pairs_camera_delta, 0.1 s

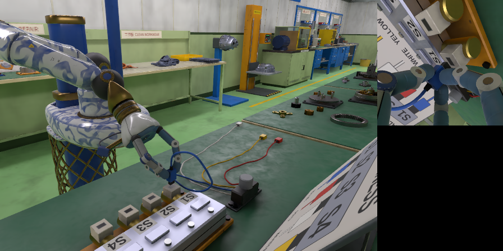R -46 100 563, 58 78 -23, 34 3 94, 12, tips 0 -17 146, 7 4 142, -15 10 146. Base. Camera 376, 1 -94 -34

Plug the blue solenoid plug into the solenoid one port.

position x=+0 y=+7 z=+2 rotation rx=+0.0 ry=+0.0 rz=+0.1 grip=-12 thumb thumb_x=+0 thumb_y=+9 thumb_z=-4 index index_x=+1 index_y=+0 index_z=+0 middle middle_x=+7 middle_y=-10 middle_z=-5 | base forward=+0 left=+0 turn_left=+0.0
